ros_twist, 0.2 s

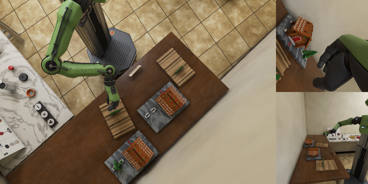R 371 -561 231, -15 -66 -74, 85 -47 25, 19, tips 15 26 125, 22 62 123, 5 59 120, -12 73 122. Base. Camera 565 -592 1397, -6 14 -99, 92 40 0

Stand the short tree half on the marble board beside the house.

twist: {linear: {x: 0.001, y: 0.002, z: 0.001}, angular: {x: 0.00, y: 0.00, z: 0.00}}
gripper: {position: 0.019}
thumb: {thumb_x: 0.000, thumb_y: 0.000, thumb_z: 0.000}
index: {index_x: 0.000, index_y: 0.000, index_z: 0.000}
middle: {middle_x: 0.000, middle_y: 0.000, middle_z: 0.000}
ring: {ring_x: 0.000, ring_y: 0.000, ring_z: 0.000}
cmd_vel: {linear: {x: 0.000, y: 0.000}, angular: {z: -0.10}}
